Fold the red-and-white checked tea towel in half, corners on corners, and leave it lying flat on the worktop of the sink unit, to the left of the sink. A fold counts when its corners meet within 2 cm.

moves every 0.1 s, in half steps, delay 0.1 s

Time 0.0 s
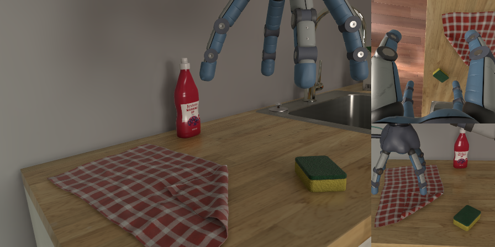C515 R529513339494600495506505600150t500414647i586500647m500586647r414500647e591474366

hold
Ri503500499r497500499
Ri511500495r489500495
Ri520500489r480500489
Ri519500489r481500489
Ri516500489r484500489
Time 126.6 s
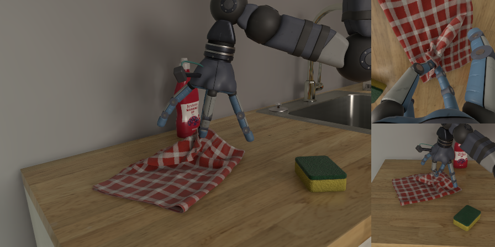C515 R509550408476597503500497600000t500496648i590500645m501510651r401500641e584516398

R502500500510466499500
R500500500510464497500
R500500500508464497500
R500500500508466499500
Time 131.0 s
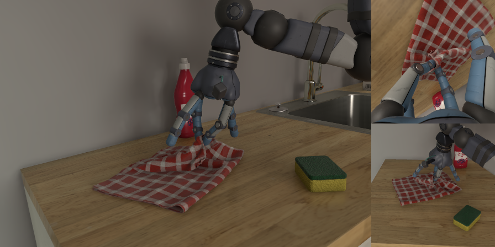C515 R509553405474597502441482579000t500496648i590500645m500510650r401500641e587516398

R498496506492534501500
R500498506492534501500
R498498506490534501500
R496498506490534501500
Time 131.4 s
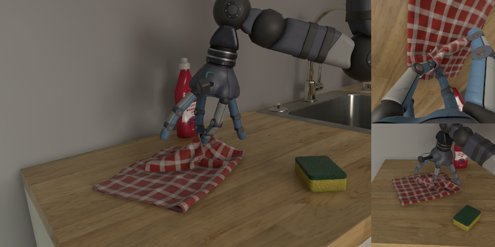C515 R509552406474597503464488592000t500496648i590500645m500510651r401500641e586516398

R498498506492536501500
R498496506492536499500
R498496506492534501500
R496498506492534501500
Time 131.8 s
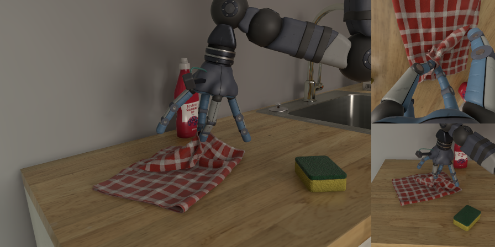C515 R508551408475597503490494599000t500496648i590500645m501510651r401500641e585516398

R500500506492534501500
R497498508492534501500
R499498508492534501500
R497498508492534501500
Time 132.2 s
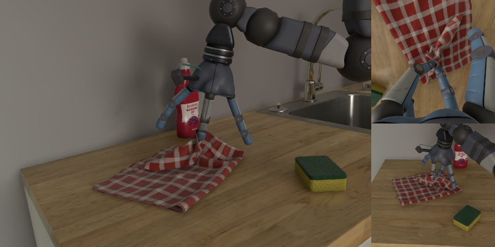C515 R508551409476597503516501599000t500496648i590500645m501510651r401500641e584516398

R499500508492534499500
R497498508492534499500
R497498510492534501500
R497500510492534501500
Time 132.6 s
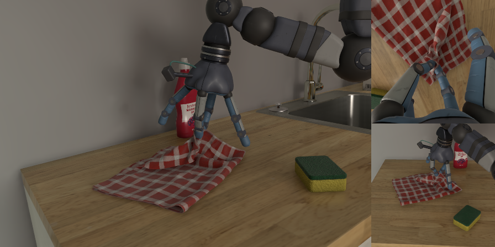C515 R507551411477597503541507591000t500496648i590500645m501510651r401500641e582516398

R499500510494536498500
R497498510494536498500
R497500512492534501500
R497500512492534501500
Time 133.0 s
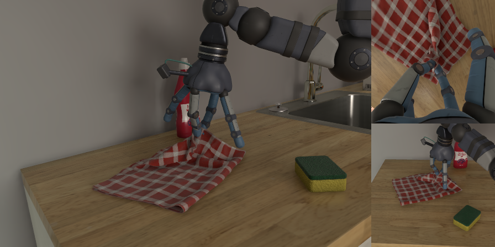C515 R507551414478598504564511576000t500496648i590500645m501510651r401500641e580516399

R497500512494534500500
R495500512494534500500
R497500512494534500500
R497500512494536498500
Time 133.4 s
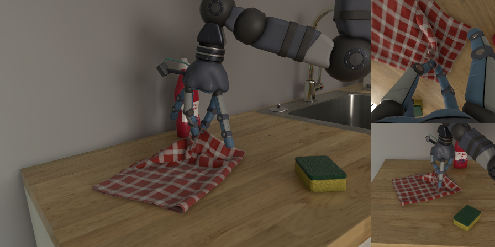C515 R506551416479598505582515556000t500496648i590500645m501510651r401500641e579516399

R497502512492536499500
R495500512492534501500
R497500510494534500500
R497500510496532500500
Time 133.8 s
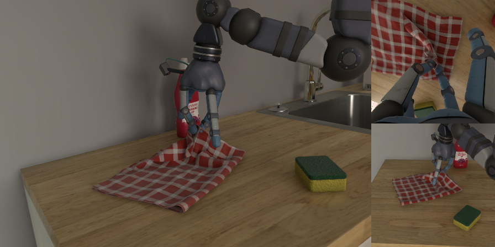C515 R505551419481598505594517528000t500496648i590500645m501510650r401500641e576516400

R499502510496528500500
R498502506496518500500
hold
hold
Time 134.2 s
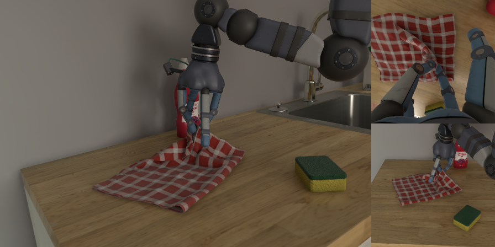C515 R505551420481598505597518517000t500496648i590500645m501510650r401500641e576516401

hold
hold
R500500504504490498500
R498502506506478498500
R498504506506470498500
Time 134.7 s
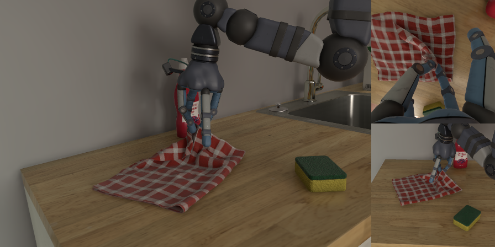C515 R504551421482598506595516528000t500496648i590500645m501510650r401500641e575516401

R498504504506468498500
R498502504506466498500
R498502504506466496500
R498502504506466496500
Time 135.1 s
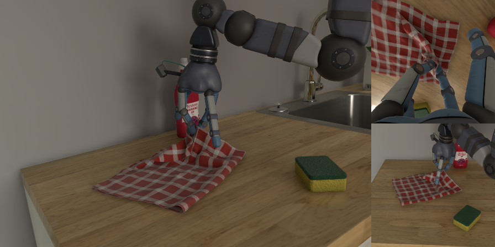C515 R504552422483598505585511552000t500496648i590500645m502510650r401500641e574515401

R498502504506466498500
R500504506506466498500
R500506506506466496500
R498506506504468496500
